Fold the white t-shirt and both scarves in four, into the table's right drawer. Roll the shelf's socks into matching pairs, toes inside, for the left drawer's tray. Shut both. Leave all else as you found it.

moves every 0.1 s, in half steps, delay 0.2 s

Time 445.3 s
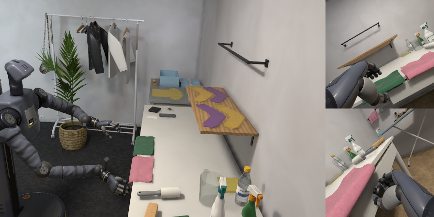C520 R466752589595529513513500401025t515528623i521566624m504570624r488568622l472571609e347724577 L430709672567572481427568500056t515488624i521418626m504418625r488418622l473415609e340702751

Rr500497500
hold
Rt505536483
hold
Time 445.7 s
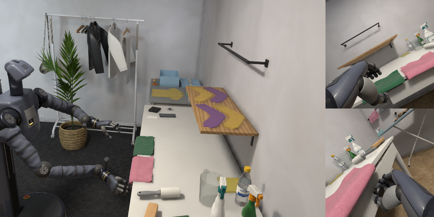C520 R466752589595529513513500401024t516529623i522565625m504570625r488565622l472567609e347724577 L430709672567572481427568500056t515488624i521418626m504418625r488418622l473415609e340702751

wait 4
R491502491
R483502490
R475502490
R471502489
R467502491
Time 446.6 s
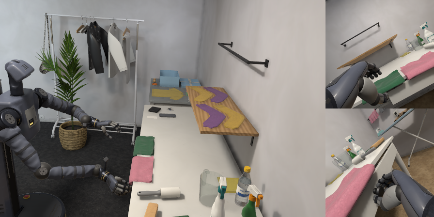C520 R464752589595529513513500401024t516529623i522566625m504570625r488565622l472567609e345725576 L430709672567572481427568500056t515488624i521418626m504418625r488418622l473415609e340702751

R467502491
R463502490
R459502490
R453502489
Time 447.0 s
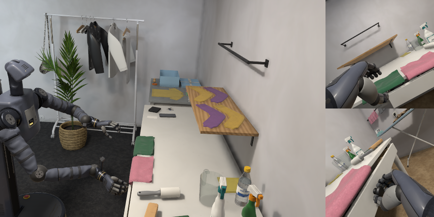C520 R458752589595529513513500401024t516529623i522566625m504570625r488565622l472567609e339728573 L430709672567572481427568500056t515488624i521418626m504418625r488418622l473415609e340702751

R449502491t505536484i498481493m500487495e462516474
R445502491e461516472
R441502490e457516472
R437502490
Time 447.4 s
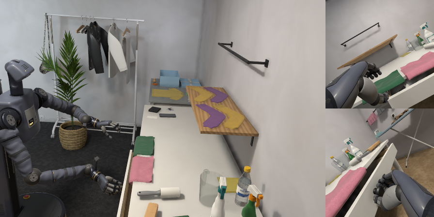C520 R449752589595529513513500401024t516529623i521565625m504570625r488565622l472567609e332732569 L430709672567572481427568500056t515488624i521418626m504418625r488418622l473415609e340702751

R433502491
R431502491
R429502491
R427502491e448508473
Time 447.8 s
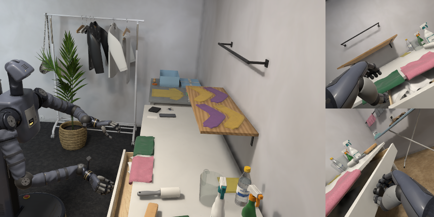C520 R436752589595529513513500401024t516529623i521565625m503570625r488565622l472567609e322735564 L430709672567572481427568500056t515488624i521418626m504418625r488418622l473415609e340702751

R427502491e448506473
R424502493e446506475
R424502493e446504477
R424502493e446502479
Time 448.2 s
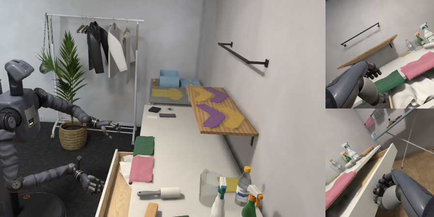C520 R422752589595529513513500401024t516529623i521565625m503570625r488565622l472567609e311736559 L430709672567572481427568500056t515488624i521418626m504418625r488418622l473415609e340702751

R426502493e446500479
R426502493e448498481
R428502493e448496481
R430502493e451494483
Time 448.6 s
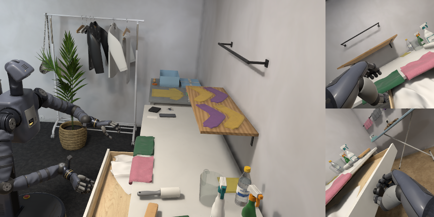C520 R408752589595529513513500401024t516529623i521565625m503569625r488565622l472567609e301736555 L430709672567572481427568500056t515488624i521418626m504418625r488418622l473415609e340702751

R432502493e453492483
R436502494e455492484
R440502494e459492486
R444502495e463492486
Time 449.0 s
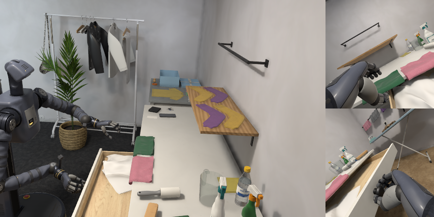C520 R395752589595529513513500401024t516529623i521565625m503570625r488565622l472567609e291735551 L430709672567572481427568500056t515488624i521418626m504418625r488418622l473415609e340702751

R448502495e465490489
R454502496e469490491
R458502496e473492491
R462502496e477494492
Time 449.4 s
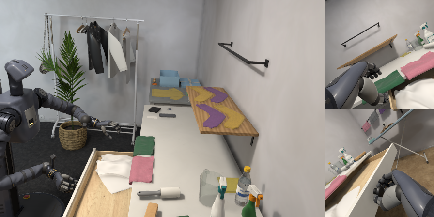C520 R385752588595529513513500401024t516529623i521565625m503570625r488565622l472567609e285733549 L430709672567572481427568500056t515488624i521418626m504418625r488418622l473415609e340702751

R466502497e478494494
R470502495e482492494
R472502495
R474502495
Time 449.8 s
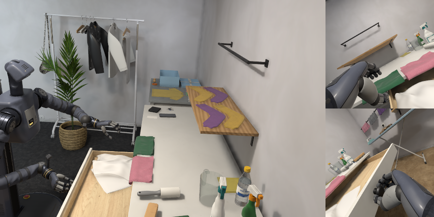C520 R379752588595529513513500401024t516529623i521565625m503570625r488565622l472567609e281732547 L430709672567572481427568500056t515488624i521418626m504418625r488418622l473415609e340702751

R478502496
R484502496
hold
hold
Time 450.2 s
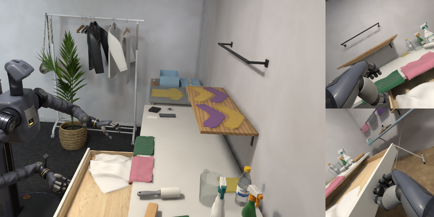C520 R376752588595529512513500401024t516529623i521566625m503570625r488565622l472567609e279731547 L430709672567572481427568500056t515488624i521418626m504418625r488418622l473415609e340702751

hold
R494502497t504532487i499482494
R496502500t503524492i499487496m501491497
Rt501508498i500496499m500497499
R498502500t500499500i500501500m500501500r500501500l500501500
Rt500498500i500502500m500502500r500502500l500502500
Rt500497500i499503500m500503500r500504500l500504500
Rt500497500i499504500m500504500r500505500l500505500
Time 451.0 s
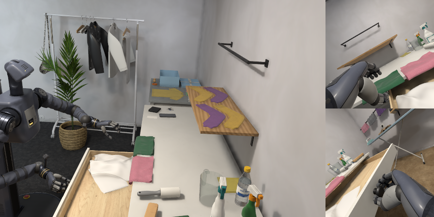C520 R376752588595529512513500401028t515526624i522568625m503571625r488565622l472567609e279731547 L430709671567572481427568500056t515488624i521418626m504418625r488418622l473415609e340702751

Rt500494500i500504500r500507500l500507500
Rt500496500i500504500m501500500
Rt500494500i500506500m501501500r500507500l500506500
Rt500495500m501502500r500505500l500505500
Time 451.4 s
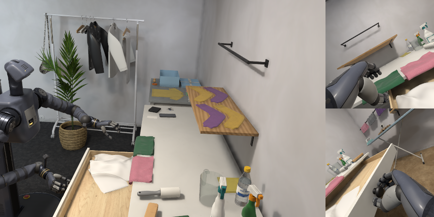C520 R376752588595530512512500401037t515521624i521573625m503575625r488572622l472575609e278731547 L430709671567572481427568500056t515488624i521418626m504418625r488418622l473415609e340702751

hold
hold
R498500502m500501500r500501500l500501500
R488498501
R476496500t500499500i500501500m500501500r500501500l500501500
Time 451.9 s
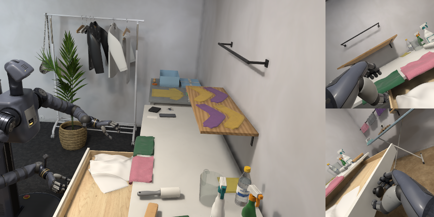C520 R376752588595529512512500401045t515517624i521577625m504577625r488577622l472579609e278731547 L430709671567572481427568500056t515488624i521418626m504418625r488418622l473415609e340702751

R466492497
R464490497498500500500t500498500i500502500m500502500r500502500l500502500 Lt500501500i500499500r500499500
R474482495492496499500i500501500
R490470495484492500500t500498500i500502500m500502500r500502500l500502500 L502500498m500499500r500498500l500499500
